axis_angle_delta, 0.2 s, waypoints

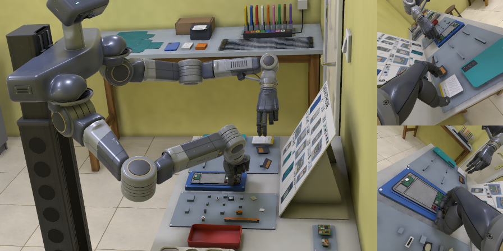R 506 -58 13, -3 2 -100, 2 100 2, 1, tips 17 34 106, 18 57 108, 6 44 69, -10 41 61, -22 40 55. L 591 258 58, 0 -3 -100, 5 100 -3, 65, tips 15 -7 124, 24 -87 126, 6 -87 125, -10 -41 66, -22 -39 60. Base. Camera 700 -1602 895, -19 90 -40, 98 17 -8

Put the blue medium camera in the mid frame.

right position: 0.0 0.0 0.0; gripper: 0.3; thumb: 0.0 -0.2 0.0; index: 0.0 0.1 0.0; middle: 0.0 0.0 0.1; ring: 0.0 0.0 0.1; little: 0.0 0.0 0.0
left position: 0.0 0.0 0.0; gripper: 6.6; thumb: 0.0 0.0 0.0; middle: 0.0 0.0 0.0; ring: 0.0 0.0 0.0; little: 0.0 0.0 0.0
